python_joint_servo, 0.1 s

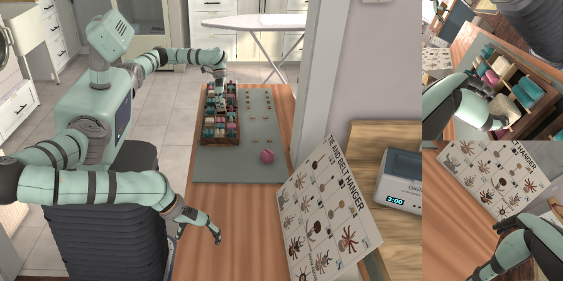R joints 81 123 -81 130 -111 46 -154, 416 -417 144, 0 0 -100, 100 0 0, 81, tips 13 -10 103, 18 89 104, 3 90 105. L joints 18 84 -3 104 139 -94 -44, 425 394 88, 12 12 -99, -5 99 12, 29, tips 12 -18 105, 18 -58 106, 3 -60 105. Torso joints 195. Base. Camera 516 -1000 849, -8 82 -57, 100 8 -3
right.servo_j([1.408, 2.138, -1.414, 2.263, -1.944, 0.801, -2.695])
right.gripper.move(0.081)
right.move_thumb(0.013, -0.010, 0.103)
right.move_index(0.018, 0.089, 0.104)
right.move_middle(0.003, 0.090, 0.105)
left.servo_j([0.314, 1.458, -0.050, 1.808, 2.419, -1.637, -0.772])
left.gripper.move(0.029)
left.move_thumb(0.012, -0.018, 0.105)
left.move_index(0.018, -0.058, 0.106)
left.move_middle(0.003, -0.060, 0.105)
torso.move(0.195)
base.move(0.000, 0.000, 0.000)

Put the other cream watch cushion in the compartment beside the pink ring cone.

left.servo_j([0.321, 1.457, -0.058, 1.809, 2.418, -1.638, -0.766])
left.gripper.move(0.014)
left.move_thumb(0.013, -0.021, 0.105)
left.move_index(0.018, -0.056, 0.105)
left.move_middle(0.003, -0.059, 0.105)
